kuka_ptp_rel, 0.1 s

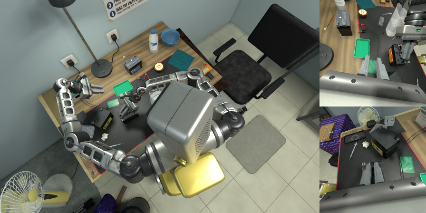R joints 77 3 -95 80 -74 40 -38, 383 206 113, -16 73 -67, 98 21 0, 10. L joints 70 45 -55 56 -69 95 -83, 540 272 181, -4 -70 -71, -100 6 0, 20. Torso joints 359. Base. Camera 26 120 1019, 31 -14 -94, -40 -92 0

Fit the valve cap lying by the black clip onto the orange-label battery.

R: PTP_REL {A1 -0.31, A2 -0.06, A3 -0.10, A4 -0.20, A5 -0.09, A6 -0.12, A7 -0.25}
R: GRIP(7.7)
